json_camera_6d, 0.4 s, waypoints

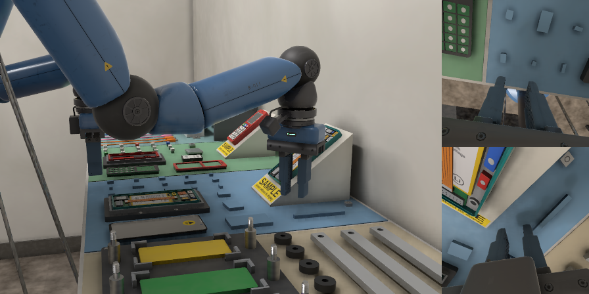R 137 78 904, 0 98 22, 87 11 -48, 23. L -272 44 1053, 1 98 22, 24 21 -95, 30. Base. Camera 314, 0 -98 -22
{"right": {"position": [0.137, 0.078, 0.904], "rotation": [0.487, -0.191, 0.852, 0.873, 0.107, -0.475], "gripper": 0.023}, "left": {"position": [-0.272, 0.044, 1.053], "rotation": [0.972, -0.058, 0.230, 0.237, 0.210, -0.949], "gripper": 0.030}, "base": [0.000, 0.000, 0.000]}

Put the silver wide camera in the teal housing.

{"right": {"position": [0.230, 0.082, 0.908], "rotation": [0.275, -0.295, 0.915, 0.961, 0.056, -0.270], "gripper": 0.023}, "left": {"position": [-0.272, 0.044, 1.053], "rotation": [0.972, -0.058, 0.230, 0.237, 0.210, -0.949], "gripper": 0.030}, "base": [0.000, 0.000, 0.000]}
